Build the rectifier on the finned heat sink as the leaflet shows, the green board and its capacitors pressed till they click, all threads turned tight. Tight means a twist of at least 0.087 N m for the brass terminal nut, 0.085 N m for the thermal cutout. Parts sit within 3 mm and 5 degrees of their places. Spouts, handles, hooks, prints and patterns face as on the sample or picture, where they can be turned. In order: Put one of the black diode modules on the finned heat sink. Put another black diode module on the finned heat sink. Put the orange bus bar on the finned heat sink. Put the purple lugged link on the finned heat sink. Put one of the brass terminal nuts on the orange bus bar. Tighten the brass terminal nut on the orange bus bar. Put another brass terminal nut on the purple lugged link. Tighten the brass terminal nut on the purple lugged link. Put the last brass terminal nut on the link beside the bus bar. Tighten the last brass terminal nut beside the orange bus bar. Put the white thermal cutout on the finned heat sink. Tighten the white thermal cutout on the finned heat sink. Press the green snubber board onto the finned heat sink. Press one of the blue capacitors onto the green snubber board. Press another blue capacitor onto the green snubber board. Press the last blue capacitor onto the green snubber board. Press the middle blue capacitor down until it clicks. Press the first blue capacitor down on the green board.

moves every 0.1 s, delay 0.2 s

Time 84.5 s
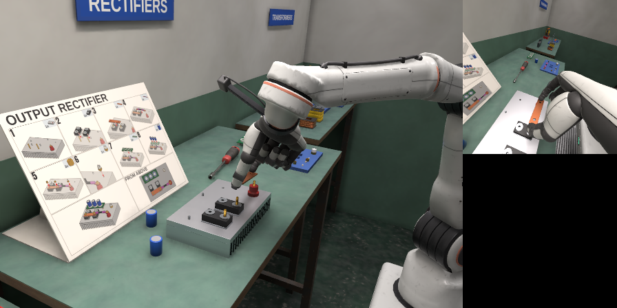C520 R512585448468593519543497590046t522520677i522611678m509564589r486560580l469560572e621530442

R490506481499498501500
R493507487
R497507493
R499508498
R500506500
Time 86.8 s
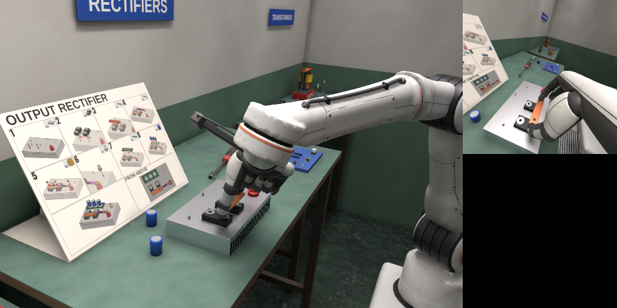C520 R506592434472592528541485590046t522520677i522611678m509564589r486560580l469560572e607535432

R501498501500500500500
R501497501
R501497501
hold
hold
hold
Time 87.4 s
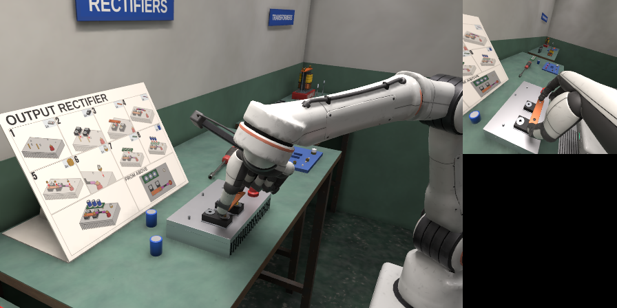C520 R506592434472592529541485590046t522520677i522611678m509564589r486560580l469560572e607535432

hold
hold
R501498501
hold
R502499501
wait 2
R500499499t499514498
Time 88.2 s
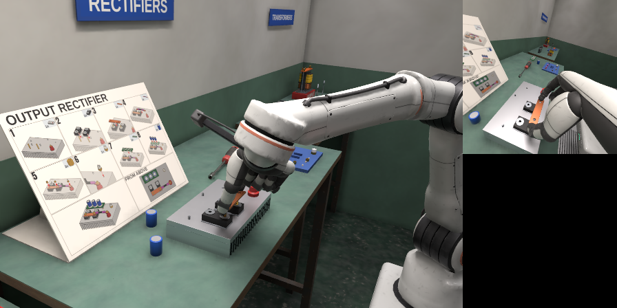C520 R506591435472592529541485590046t522520677i522611678m509564589r486560580l469560572e607535433

R499499497500501500500
R499499496499501500500
R500499497
hold
R501499500500500501500
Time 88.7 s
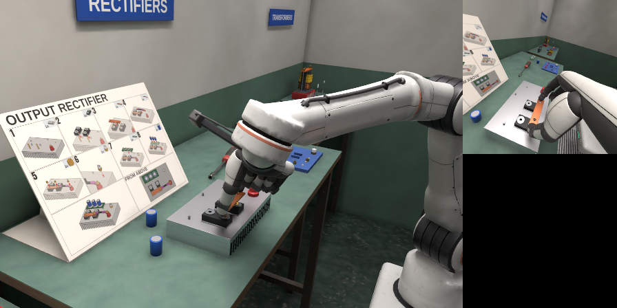C520 R505591433472592528542485590046t521520676i522611678m509564589r486560580l469560572e606535432

R501501501
R501502500
R501503500
R501503501
R501502501499500500500
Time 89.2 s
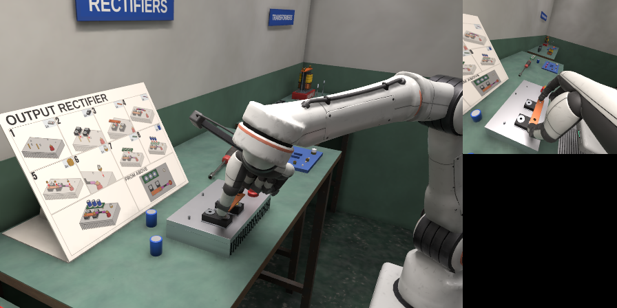C520 R505592433472592528542486590046t521520676i522611678m509564589r486560580l469560572e606535432

R500503501
hold
hold
hold
R501501501
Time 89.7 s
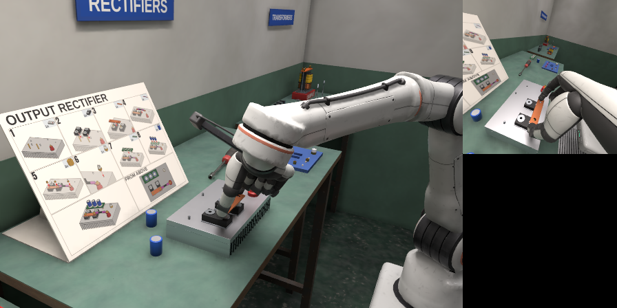C520 R505593433472592528542486590046t521520676i522612678m509564589r486560580l469560572e606535432

R500499501
R499499502497500497500
R498498503496500494500
R497498503495500492500
R497499502496500492500
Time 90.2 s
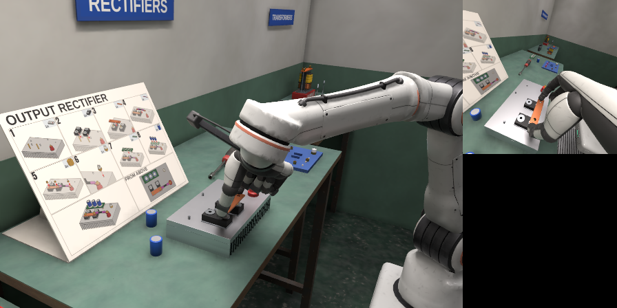C520 R505592433475593526542486590046t521520676i522612678m509564589r486560580l469560572e605535432

R499499501497500495500
hold
R501500501
R501501501t501513499
R501501501
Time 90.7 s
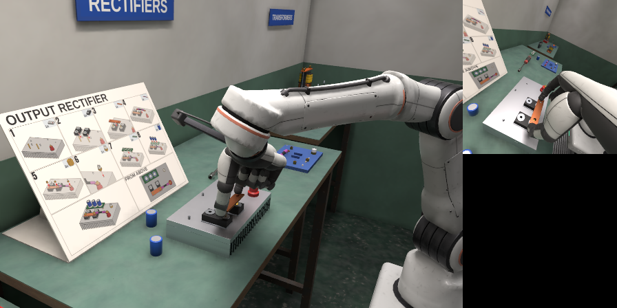C520 R505592433484596521541487590046t521520676i522612678m509564589r486560580l469560572e600537431

R501501500
R501501500
hold
hold
hold
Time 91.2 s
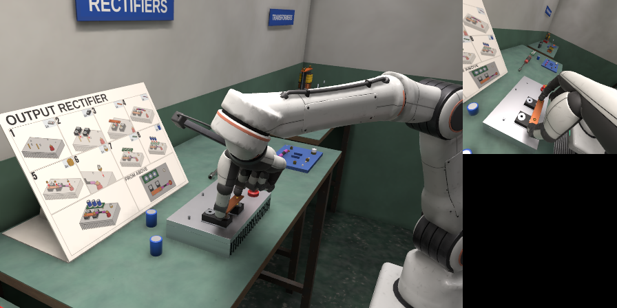C520 R504593433484596521540487590046t521520676i522612678m509564589r486560580l469560572e600537431

R501500500
R501502500
R501504501
R501504501
R501503500
R501503500
R501503500500500500500
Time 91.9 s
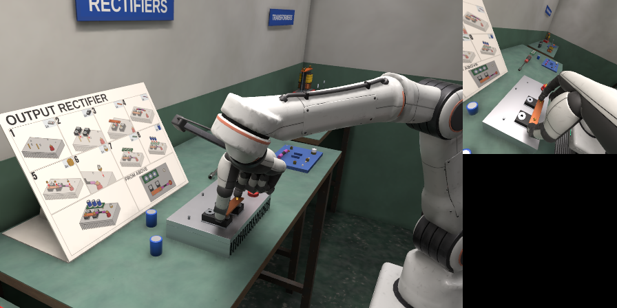C520 R505595433484596522541487590046t521520676i522612678m509564589r486560580l469560572e600537431

hold
R501502500
hold
hold
hold
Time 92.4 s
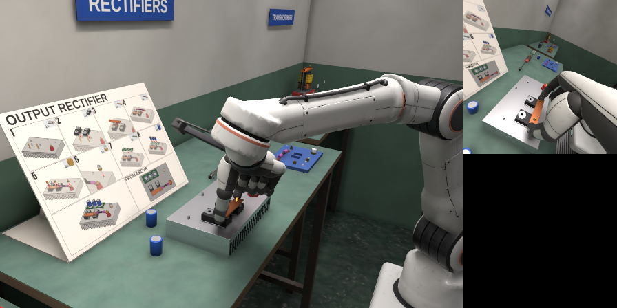C520 R504596433483596522540486590046t522520676i522612678m509564589r486560580l469560572e600537431

Rt500507500i500492500
R502500500t499500500i499500500
Rt500499500i500501500
Rt500498500i500502500
Rt500498500i500502500
Rt500497500i500502500
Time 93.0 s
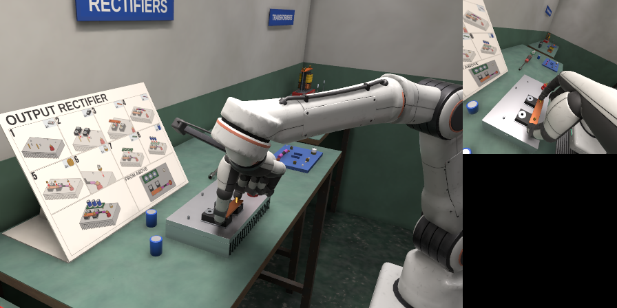C520 R505596433484596522540486590048t521519676i522613678m509564589r486560580l469560572e600537431

Rt500493500i500507500m500499506r500500504l501497503
Ri500506500m500499508r500498505l500498504
Rm500499508r500496506l501497508
Rt500499500m500500509r500498508l500499505
Rm500500508
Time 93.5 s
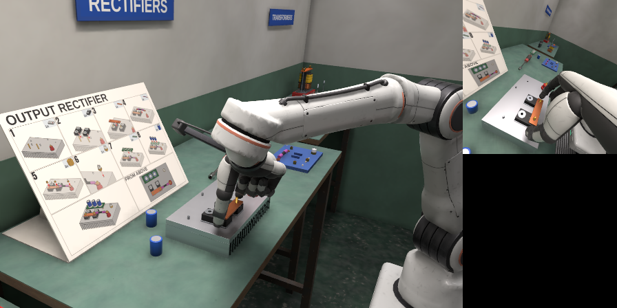C520 R505596433484596522540486590058t522512677i522621678m509563595r486559584l469557576e601537431

Rm500500506r500501505l501500502
R501498501r500500503l501500502
Rr500500503l501500502
R501498501l500500503
Rr500500501
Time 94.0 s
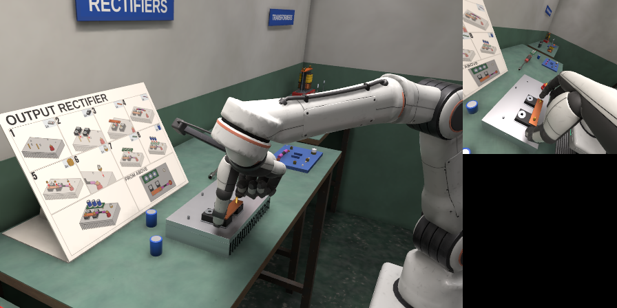C520 R505596433484596522540486590059t522511676i522621678m509562605r486557592l470556582e601537431

Rm500500501
R501499500l501499501
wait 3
R501496501
R501492501
R501487501
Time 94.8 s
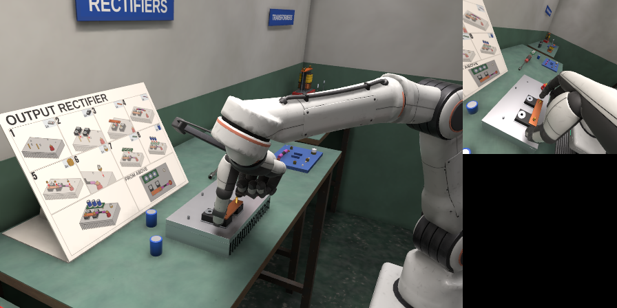C520 R505595433484596522540486590059t522511677i522621678m509562606r486557594l470555585e600537431

R501483501
R501479500
R501476500
R501479500
R501484501
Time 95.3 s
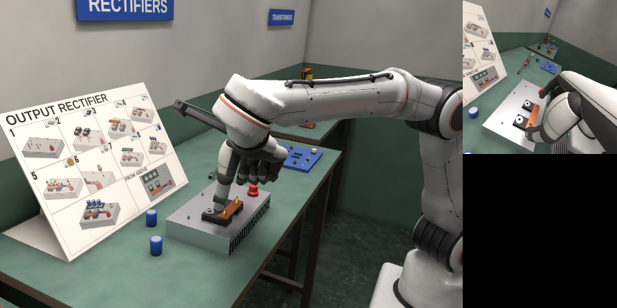C520 R505587433484596522540487590059t522511677i522621678m509562606r486557594l470555585e601537431

R500492501
R500497501
hold
hold
hold
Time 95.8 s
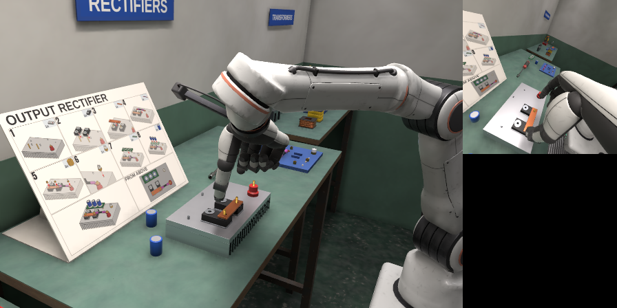C520 R504581433484596522540486590059t522511677i522621678m509562606r486557594l470555585e600538431

Rt500497501i500504501
Rt499489501i499513501
Rt500480500i500521499
Rt500478498i500521497
Rt501485497
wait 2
Rt500499500
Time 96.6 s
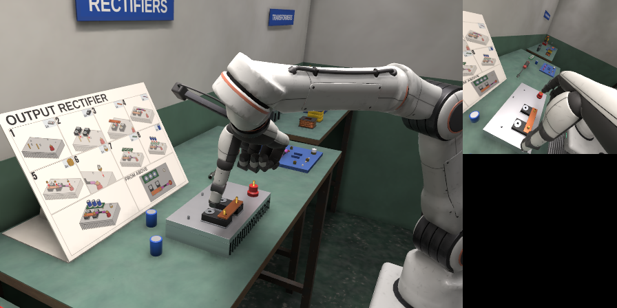C520 R504581433484596522540486590096t521487676i521647677m509562606r486557594l470555585e600538431

hold
hold
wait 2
R502496502t500512502i500488502
R502492504500499500500t500517502i500483502
R501490510499497500500t500516501i500485501
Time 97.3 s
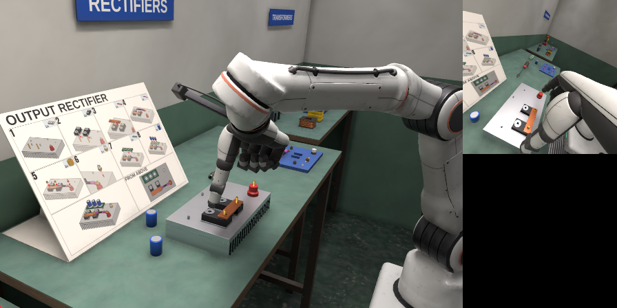C520 R504581433484596522540486590099t522484675i521648676m509562606r486557594l470555585e600538431

R502491517499496500500t499511500i500489500
R505493528499494500500t499511500i500489500
R509496538499492499500t500513500i500489500
R513500545499489499500t500511500i500489500
R517502550499487499500t500509500i500489494
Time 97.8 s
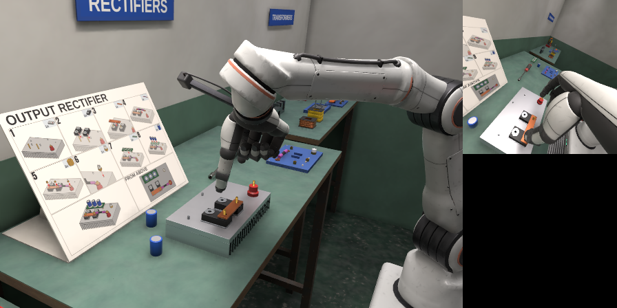C520 R505578441483597520535487593066t521507677i521625678m509562606r486557594l470555585e604535435

R520503552499485499500t500508495i500488487
R520504551499484498500t500509488i502488479
R521505552499482498500t501509483i502490485
R521505551499481497500t500504490i502490492
R523505552499481497500t501504490i501490499
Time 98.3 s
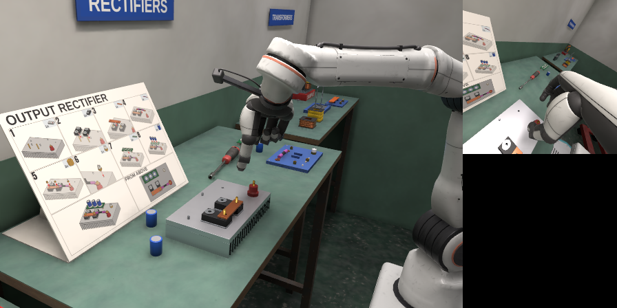C520 R512580466483598512510490599037t521524672i522603664m509562606r486557594l470555585e627529446

R522505551500481497500t502509493i501493500
R522506551500480497500t502512495i501495500
R522507550501480497500i501496500
R521507548501481498500t501506500
R521507546501482498500t501502500i500498500
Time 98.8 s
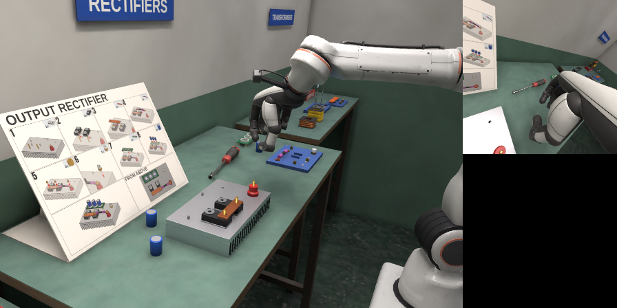C520 R523583493487599502472494596018t524537655i525591657m509562606r486557594l470555585e648530445

R519507543501483497500t500502500
R517507539502485498500t500503500
R517507538502486498500t500500499i500498499
R517508537502487498500t500502498i500496498m500500498r500500498l500501498
R516508537502487498500t500500499i500499499m500499500r499500500l500501500
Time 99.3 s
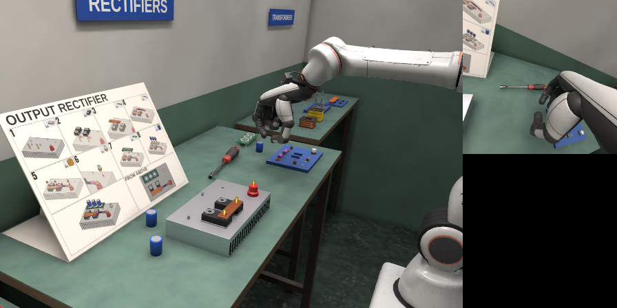C520 R532587516492600498442497581011t524543655i525588657m509562606r486557594l470555585e649531438

R516509537502487498500t500504499i500497499m500500498r500500498l500500499
R517511538501487498500t501506499i501495499m500500495r500500496l500500496
R518514540501487498500t500501501i500502501m500500501r500500501l500500501
R518516539502488498500m500500503
R518518538502489498500l500500503
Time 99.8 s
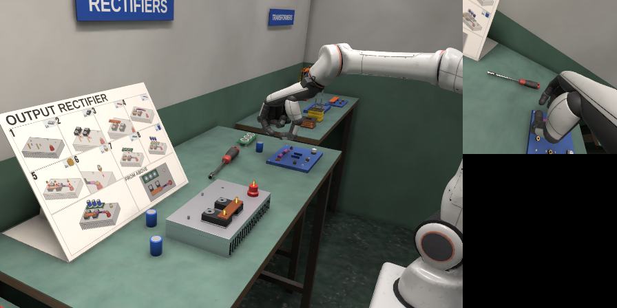C520 R541592537496600498423498564004t525547653i526584655m509562602r486557592l470556583e639529442

R515518531501491498500
R511518523501493499500l501500500
R506515513501495499500
R504514507501497499500
R502511503
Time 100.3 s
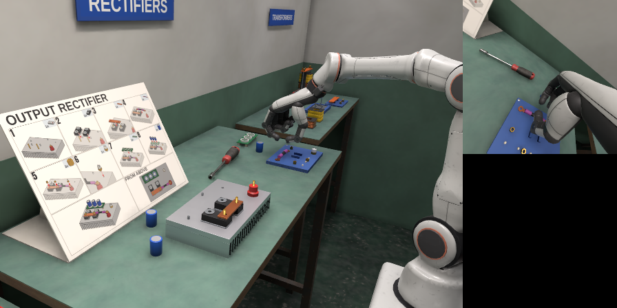C520 R549602555499600499412500548007t525546655i525588656m509562605r486557594l469556585e631529454

R502508501501499500500
R501505500
R500504500
hold
hold
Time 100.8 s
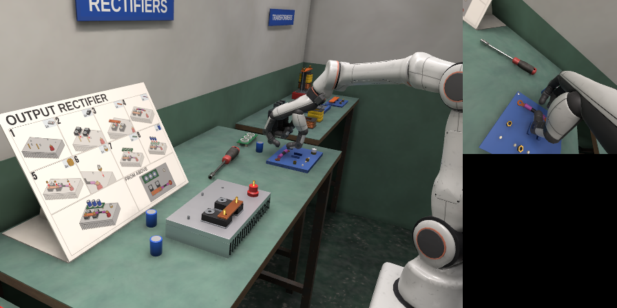C520 R550608557500600500411500545008t524546655i525588656m509562605r486557594l470556585e630530456

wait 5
R500500499
hold
hold
R501499499
hold
hold
R501503499
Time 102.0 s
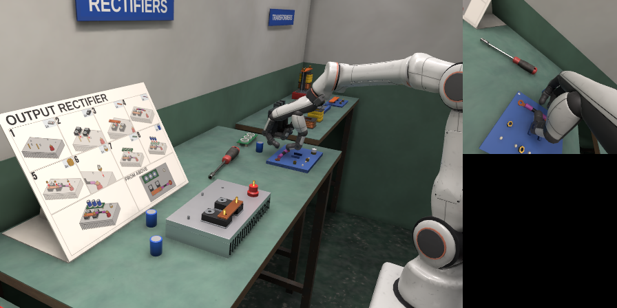C520 R550608557500600500411500545008t524546655i525588656m509562605r486557594l470556585e630530456

R501506499500501500500
R501509499
R501509499
R501509500
R500507500
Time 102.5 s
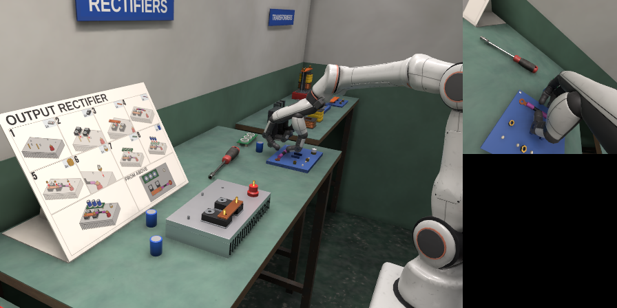C520 R550611557500600500411500546008t524546655i525588656m509562605r486557594l470556585e630530456

R500505500
R501506499
hold
R500505500
Rt499498502
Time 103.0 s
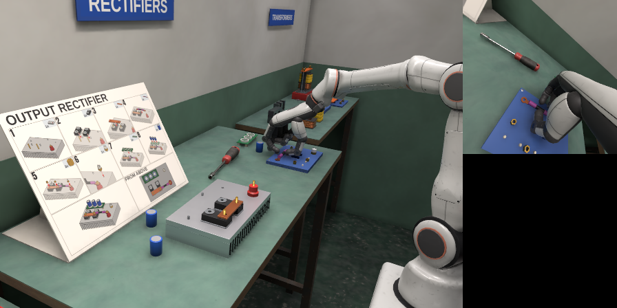C520 R550614557500600500411500546006t525547653i525588656m509562605r486557594l470556585e629530456

Rt499497503
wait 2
R501502500t499503501i500495500
R501499500
Rt499504501i500495500
Rt500503500i501495500
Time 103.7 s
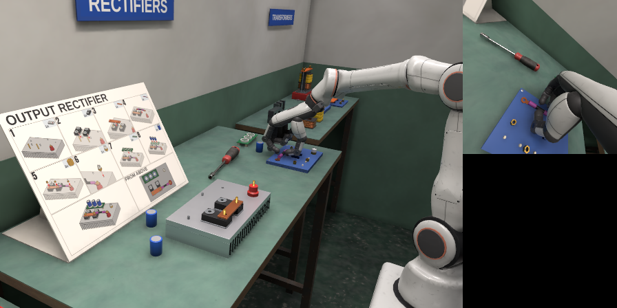C520 R550613557501600500411501546004t525548654i525585657m509562605r486557594l470556585e629530457

Rt500503500i501495500
Rt500503500i501495500
Rt500500499i500498499
Rt501504497i501495496m500500497r500500497l500500497
Rt501508495i501491494m500499495r500500496l501500496
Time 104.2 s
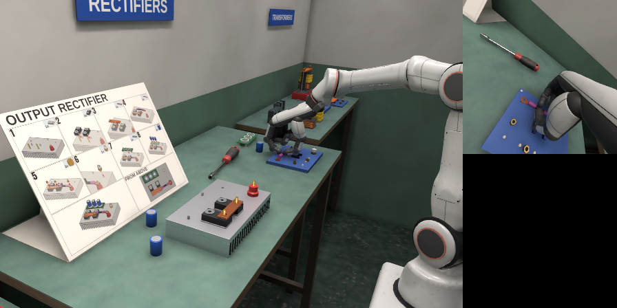C520 R550613557500600500411500546000t524552655i526580657m509562605r486557594l470556585e629530456

Rt501510495i501491495r500500496
Rt501510496i502490496m500500495r500500496l501501496
Rm500500495r500500496
R500498499t501511496i502490495r500501496l501501497
R501495499t501511495m500500496r500501496l500501497
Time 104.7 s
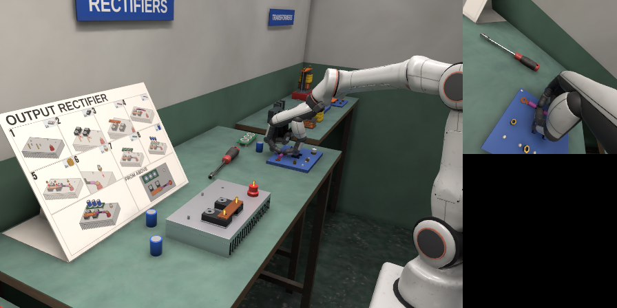C520 R550613557500600500411500546000t525552654i526579656m509561599r486557588l470556579e629530456

R500491499m500500496r500501496l500501497
R499485497
R498481492m500501497r500501496l500501497
R494477482
R488476472m500502498r499501497l500501498
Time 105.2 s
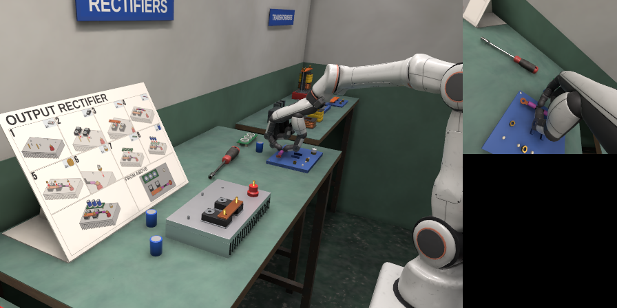C520 R550609556500600500411500546000t524552654i526579657m509561592r486558583l470558575e630529456

R484477462
R481479454m500502498r499502499
R481483452
R480485451
R480488451499499500500
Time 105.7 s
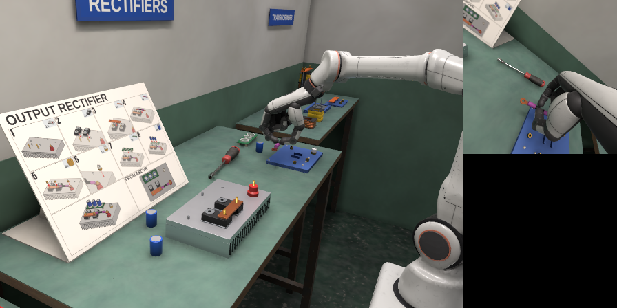C520 R542597537500600501411500546000t524552654i526579657m509564589r486560580l469559573e636529445

R480489449
R481491451
R480491450
R480492449
R482493451499499501500
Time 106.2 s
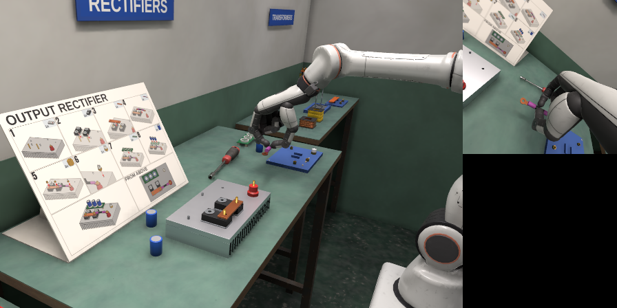C520 R532591510501600501411500545000t524552654i526579657m509564589r485560580l469559573e646530438

R482494450
R481494449
R481496449
R482498450
R483500450
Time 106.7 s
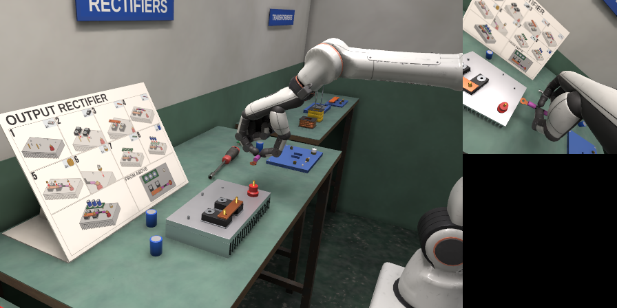C520 R522588482500600501411500545000t524552654i526579657m509564589r485560580l469559573e653531441

R485501454
R488502461
R492504471
R495507480
R496509486
